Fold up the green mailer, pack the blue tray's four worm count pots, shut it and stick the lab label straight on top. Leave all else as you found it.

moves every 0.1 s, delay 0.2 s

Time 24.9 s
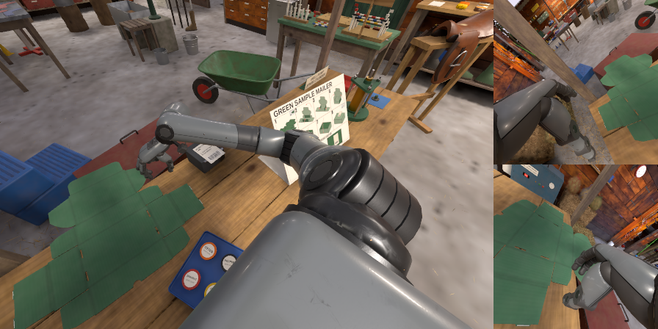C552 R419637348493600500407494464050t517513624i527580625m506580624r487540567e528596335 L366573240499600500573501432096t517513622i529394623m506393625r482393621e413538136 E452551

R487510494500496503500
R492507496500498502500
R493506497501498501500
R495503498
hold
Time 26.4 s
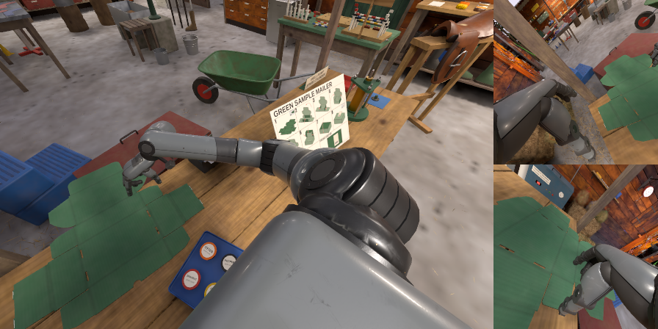C552 R407646343487599501412489454066t517491623i529602625m506545584r487540567e520599333 L366573240499600500573501432096t517513622i529394623m506393625r482393621e413538136 E452551

Rm500499496
hold
hold
E503501
E519503
E548507
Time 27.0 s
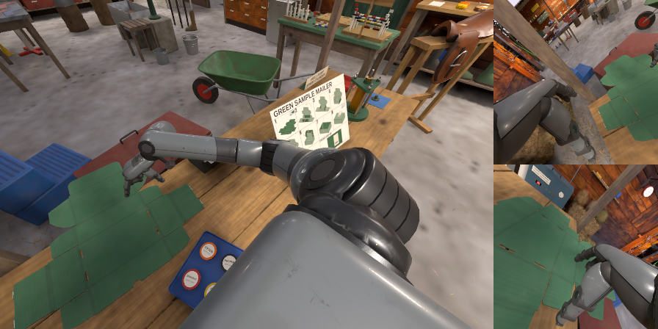C552 R408646343487599501412489454071t517487622i529605624m506544575r487540567e520599332 L367573241499600500573501431096t517513622i529394623m506393625r482393621e412538137 E452551

E582512
E612516
E632518
E638519
E630518
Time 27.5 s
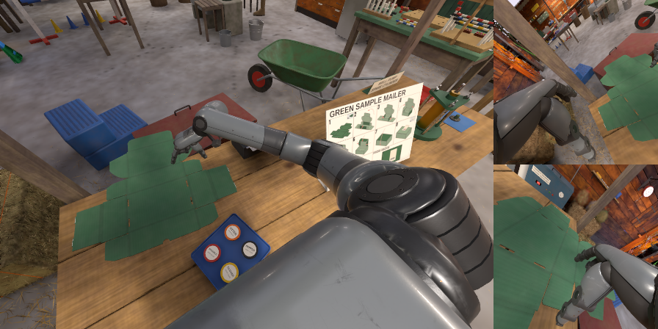C556 R475644373490599507401489503071t517487622i529605624m506544575r487540567e567597309 L388572304500600501530501405096t517513622i529394623m506393625r482393621e378537191 E481555

E607515
E573510
hold
hold
hold
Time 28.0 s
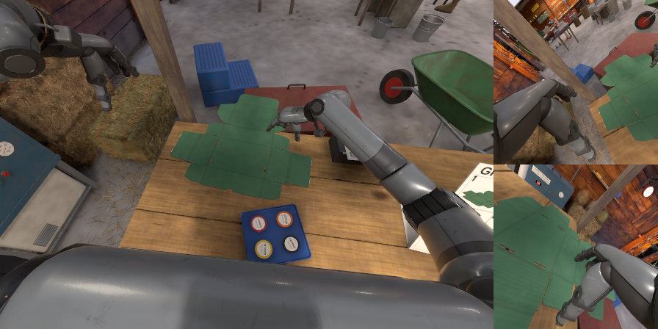C559 R540643370494599511412489547071t517487622i529605624m506544575r487540567e595596271 L432571346500600501485501401096t517513622i529394623m506393625r482393621e373535249 E508559

hold
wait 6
Lm500508500r500502501
Lm500530495r502525501
Li500501500m500553475r505554485
Lm500552454r505560459
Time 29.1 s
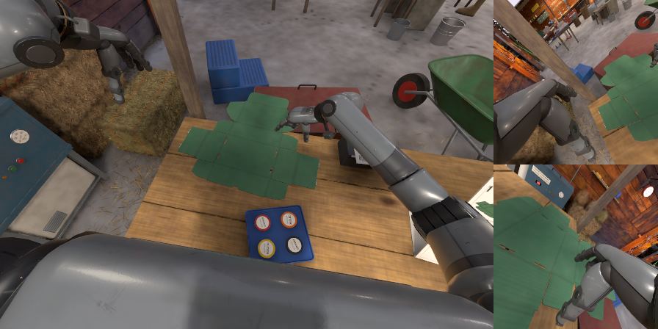C560 R543643369494599511413489549071t517487622i529605624m506544575r487540567e595596269 L434571347500600501483501401096t517513622i529394623m506398625r482394622e373535252 E509559

Lm500532457r502540447
hold
Lm500501492
Lm500500498r500500495
Lr500500498
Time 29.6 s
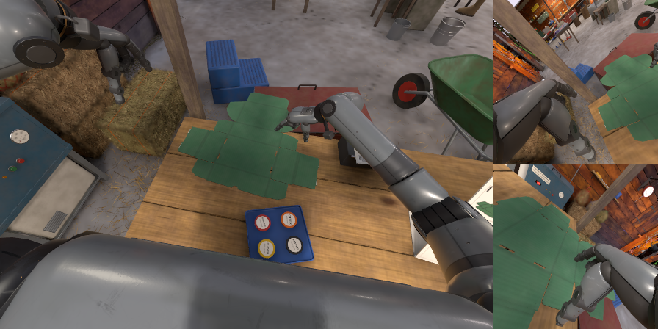C560 R543643369494599511413489549071t517487622i529605624m506544575r487540567e595596269 L434571347500600501483501401071t517513622i529395624m506456576r487460570e373535252 E509559

hold
L499500500
L495501501
L488502503
L480504504500501501500
L473507505499502501500e496515494
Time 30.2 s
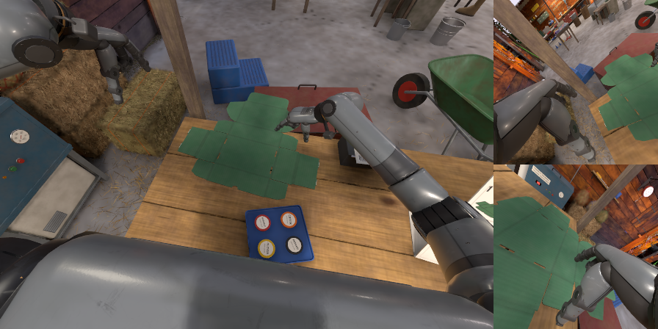C560 R543643369494599511413489549071t517487622i529605624m506544575r487540567e595596269 L431571348500600501483501401071t517513622i529395623m506456575r487460567e373536251 E509559

L469511506498503501500e496522497
L467516507498504500500e497526498
L466524507498506500500e497533497
Re500500500 L470531507497509499500e499537501
L478538507497512498500e502540506
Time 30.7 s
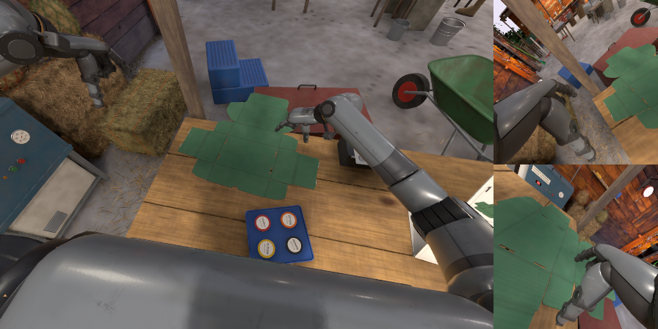C560 R543644369494599511413489549071t517487622i529605624m506544575r487540567e595596269 L413581352499600497474497403071t517513622i529395623m506456575r487460567e371550249 E509559

L488545508496515497500e505543511
L501551510497518496500e509544517
L516555512497522496500e513545523
L531556513498526496500e517543529
L545553514500529496500e521539533
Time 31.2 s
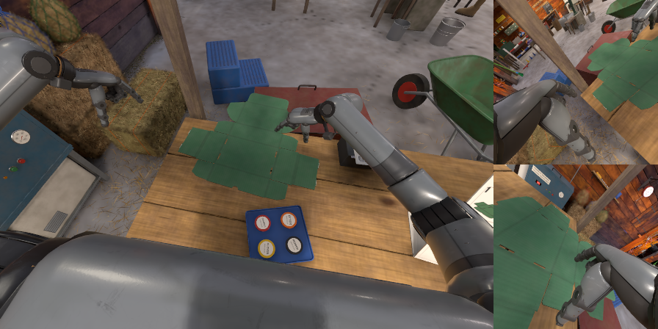C560 R543644369494599511413489549071t517487622i529605624m506544575r487540567e595596269 L413608357503599490443494418071t517513622i529395623m506456575r487460567e375573256 E509559

L555548513501531496500e525534536
L563543510503533497500e528528538
L568536508504533497500
L568529505505532498500
L564523502505530498500
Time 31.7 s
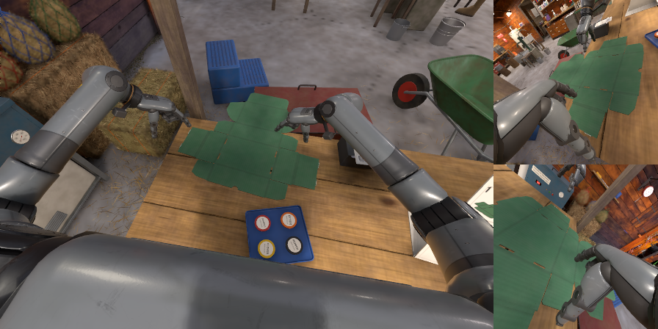C560 R543644369494599511413490549071t517487622i529605624m506544575r487540567e595596269 L445632363503600491406500465071t517513622i529395623m506456575r487460567e389590276 E509559

L557517500505527498500e526507529
L548513498505523499500e522502525
L538509498505519500500e519501519
R499499500 L529506497504514500500e515501514
L518503498503509499500e509500509
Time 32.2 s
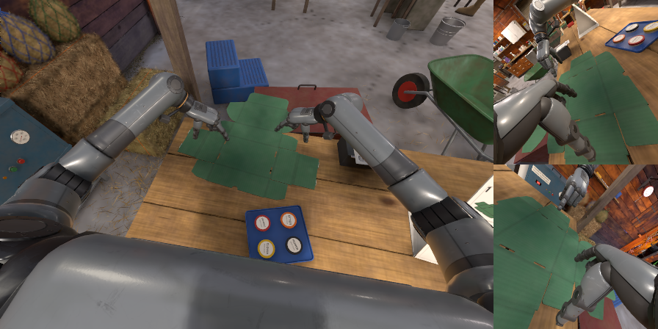C560 R543644369494599511413489549071t517487622i529605624m506544575r487540567e595596269 L472640362501600498400502509071t517513622i529395623m506456575r487460567e403594291 E509559

L508501499501504499500
L502500499500501500500
R500500499 L500500500
hold
R501500500
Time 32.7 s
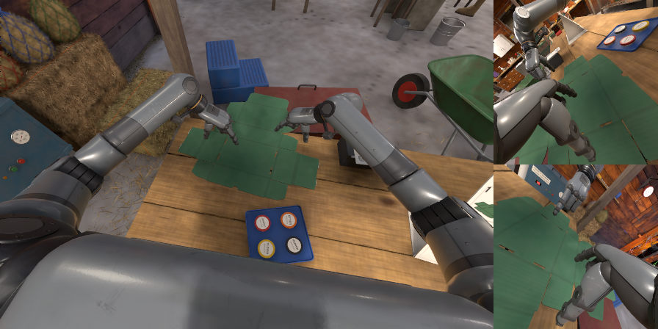C560 R543644369494599511413489548071t517487622i529605624m506544575r487540567e595596269 L476641362501600500401502515071t517513622i529395623m506456575r487460567e406594294 E509559

hold
hold
hold
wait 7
L501514501
L501527502
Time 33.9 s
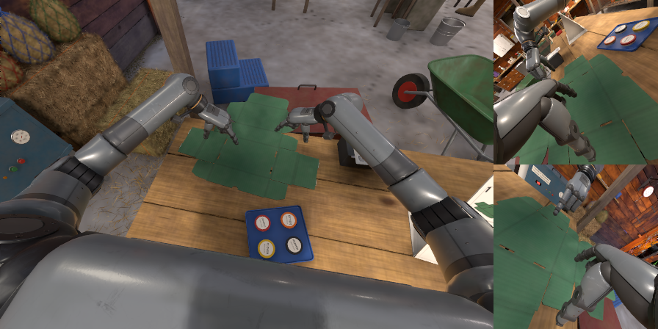C560 R543644369494599511413489549071t517487622i529605624m506544575r487540567e595596269 L476641362502600500401502515071t517513622i529395623m506456575r487460567e406594294 E509559

L501529501
L501524501
L500519500
L500515500
L500513500
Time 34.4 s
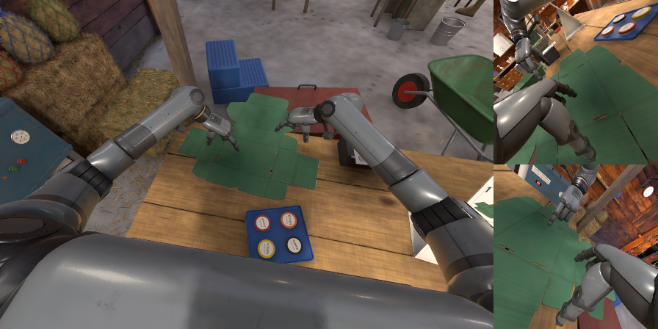C560 R543644369494599511413489549071t517487622i529605624m506544575r487540567e595596269 L476654363502600499401502515071t517513622i529395623m506456575r487460567e410597293 E509559

L500512499500499500500
L498508493500497500500
L496506487500495500500
L494506484499494499500
L494505483499494499500t504498501
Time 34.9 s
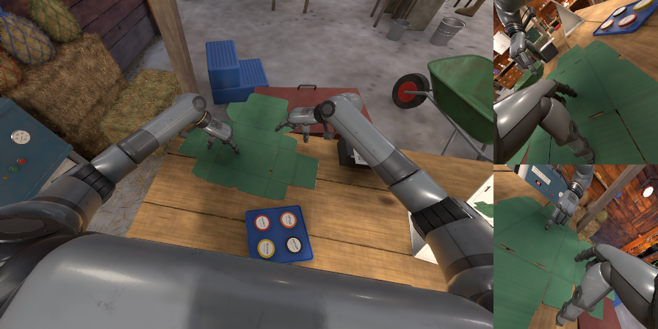C560 R543644369494599511413489549071t517487622i529605624m506544575r487540567e595596270 L475657361501600501400501510072t514514621i529395623m506456575r487460567e408599291 E509559

R499500500 L494505482499494500500
L494506483499494500500t505497501
L496508487499495499500t506498501
L497511490499496499500t506497501i500501500
R500500501 Li500502500
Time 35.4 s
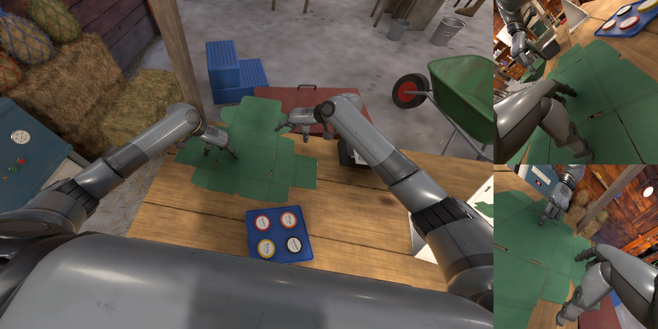C560 R543644369494599511413489549071t517487622i529605624m506544575r487540567e595596270 L473657354501600501400501500073t514514621i529394623m506456575r487460567e402600283 E509559

Lt508496502i500503501
Lt509496502i500505502
Li499508503
Lt510495502i499509502
Lt510495502i499510502
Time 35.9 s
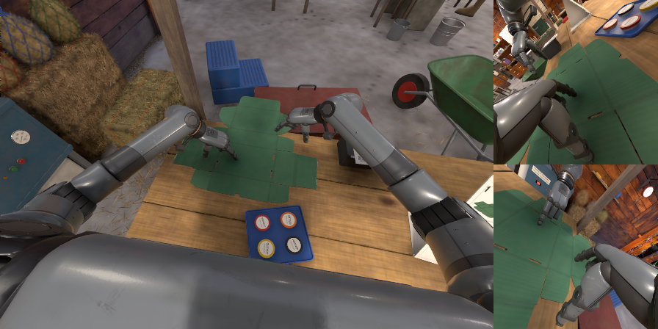C560 R543644369494599511413489549071t517487622i529605624m506544575r487540567e595596270 L473657354501600502400501500073t514515621i529395623m506456575r487460567e402600282 E509559

Lt511494502i499511502
Li499512503
Li499514504
L497511495t510493502i498515504
Lt510493502i499514503
Lt509493502
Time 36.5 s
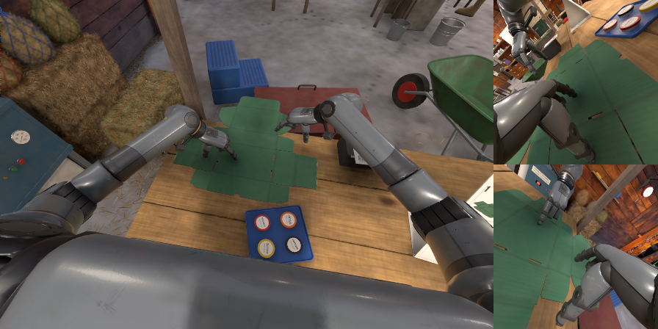C560 R543644369494599511413489549071t517487622i529605624m506544575r487540567e595596270 L473657354502600502400502500071t518514621i529397624m506456575r487460567e402600282 E509559

hold
Lt508495501
Lt507495501
Rt500502501i500498501 Li499512503
R500503501 Lt506496501
R500505501t500505501i499495501
R500505500500501501500t500504501
R500505500t500504501i500499500
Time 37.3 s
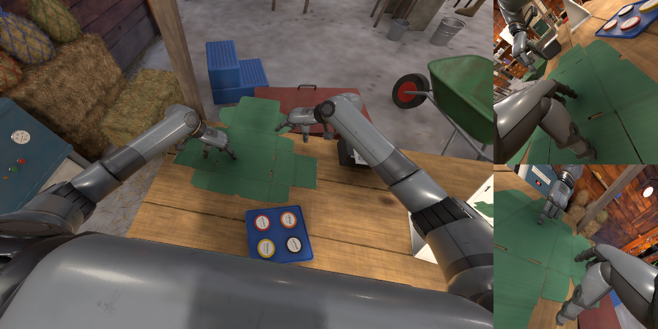C559 R543644369494599511413489549069t517488622i529604624m506544575r487540567e595597270 L473657354502600501400502500069t519513622i529398625m506456575r487460567e402600282 E509559

R501505501500501500500i500499500 Lt505496500
R501505501t500508502i499491502m500500499r500500499 Lt505496501
R500505501t500501500i500496500m500501500r500499500 Lt505495501
R500505501t500502500i500496500m500500501r500499500 Lt504494502
R500505501500501500500m500500501r500500501
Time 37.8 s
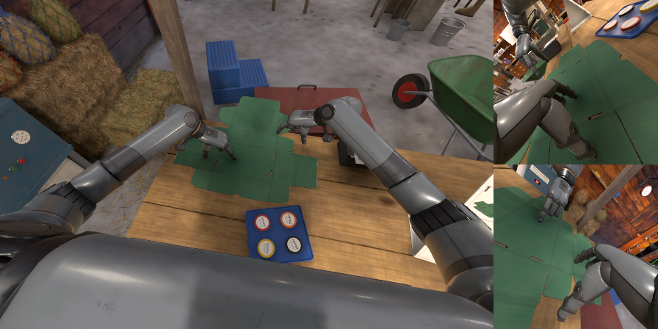C559 R543647369494599512414489550056t517496624i528594626m506544574r487540566e595597269 L474657354502600501400502500070t518514621i529399625m506456575r487460567e401600282 E509559

R500506500t500504500i500497500
R500506500t500507500i500497500r500501500
R501505501500501500500t500507497i500497500 Lt503494502
R500505501t500506496i500497499
R500505501t500503497i500497498 Lt503494501
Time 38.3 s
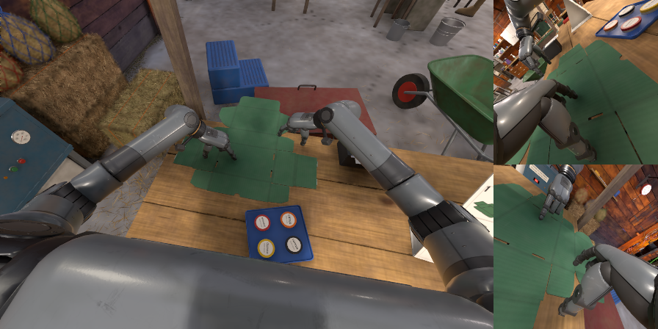C559 R544649369494599512415488551051t517501624i528592625m506544575r487540567e594598268 L473657354502600501400502499070t518514621i529399625m506456575r487460567e401600282 E509559

R500505501t500504493i500496495 Lt503495501
R500504501500501499500t500504493i500495493
R500505501t500504493i500496493 Lt503494502
R500505501499501500500t500504493i500496493
R500507501t500504494i500496493
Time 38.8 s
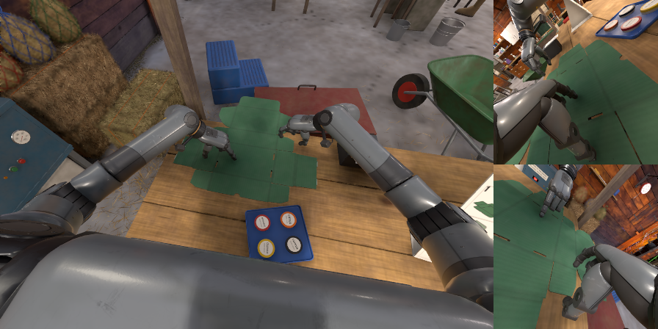C559 R544652369494599512415489552039t517509616i527585619m506544575r487541567e594599268 L473657354502600501400502499070t518514621i529399625m506456575r487460567e401600282 E509559

R500510501t500503500i500497500m500500499 Lt502494502
R500514501t500510499i499490498m500500497r500500498 Lt502494501
R499517501t500503499i500497499m500500499r500499500
R499518501t500507497i499493496m500500498r500500498 Lt502495501
R498517501t501509497i500491496m500500497r500500497 Lt502494502
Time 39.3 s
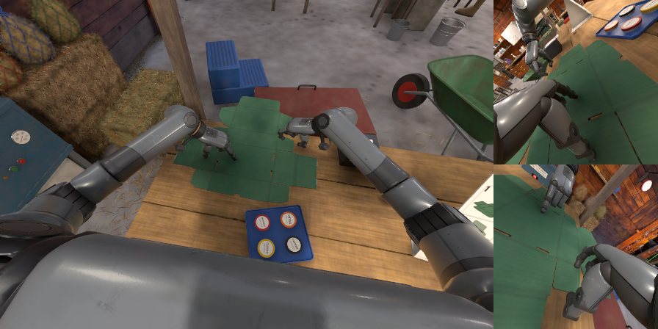C559 R544657369494599511416489552026t517517611i526576613m506544574r487541566e592600268 L473657354502600501400502499069t517513621i528399625m506456575r487460567e401600282 E509559

R499510501t500495500i501505500m500500501r500500501
R499507500500500500500t500492501i501508500 Lt502494502
R499506501t500489502i501511501m500500503
Rt500489502i501507500 Lt502494501
Rt500490502i500502500 Li499510502
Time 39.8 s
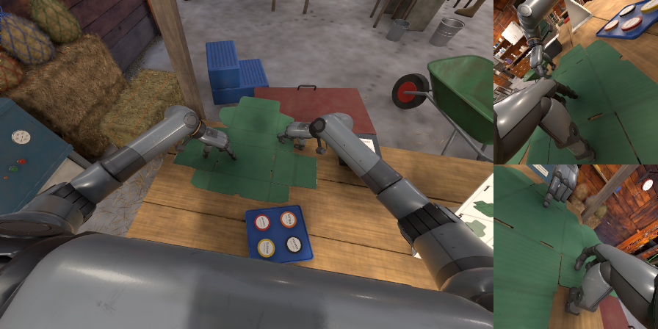C559 R544661369494599512416488552025t517519608i527577610m506544574r487540566e591601269 L474657354502600501400502499069t517514621i528400625m506456575r487460567e402600282 E509559

Rt500490502i500499500 Lt503495501
Rt500490501i500498500
Ri500498500 Li499510502
hold
Rt500491500
hold
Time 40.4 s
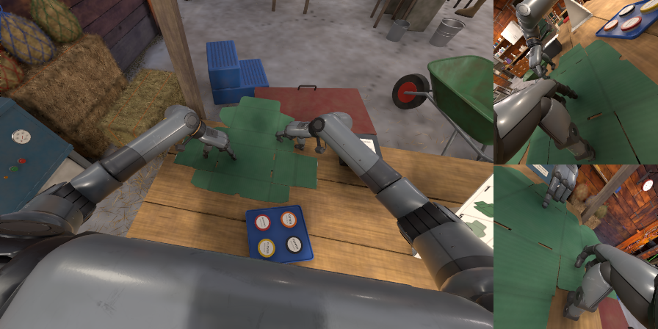C559 R544660370494599512416489552031t517514609i527579610m506544575r487540567e591601269 L474657354502600501400502499068t517513621i528399625m506456575r487460567e402600282 E509559

R500508500
R496507501
R492506501t501493500
R491505502t502496500
R492501501t503499500
R494494501t503502499
